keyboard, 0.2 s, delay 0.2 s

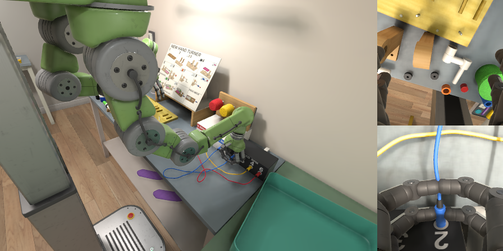R 245 611 617, -1 100 -1, -64 0 76, 0, tips 18 -6 128, 18 4 128, -18 10 128, -18 -11 128. L -189 448 967, 0 100 0, 88 0 -47, 126, tips 18 74 147, 18 -74 147, -18 -74 147, -18 74 147. Base. Camera 635, 4 56 83, 100 -7 0

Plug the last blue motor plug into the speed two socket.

R> z10 thumb 0 -21 10 index 0 28 15 middle 0 24 15 ring 0 -24 15
